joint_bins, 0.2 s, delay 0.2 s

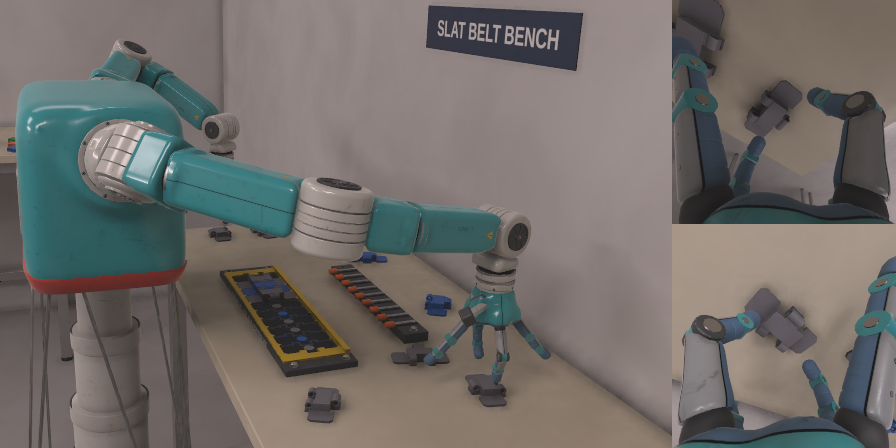R joints 62 65 -66 68 89 -79 -63, 531 -466 49, 0 0 -100, 21 98 0, 62, tips 0 -38 123, 94 0 111, 0 37 123, -94 0 111. L joints 71 96 -92 130 -96 62 -43, 316 399 62, 1 0 -100, -4 -100 0, 61, tips 0 37 123, 90 0 114, 0 -37 123, -96 0 108. Torso joints 471. Base. Camera -88 -1376 586, 35 89 -29, 93 -36 3

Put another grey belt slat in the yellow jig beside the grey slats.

128 128 128 128 128 128 128 125 128 128 128 128 128 128 128 128 128 128 128 128 124 126 127 125 125 124 130 124 128 128 128 128 128 128 128 128 128 128 128 128 128 128 128 128
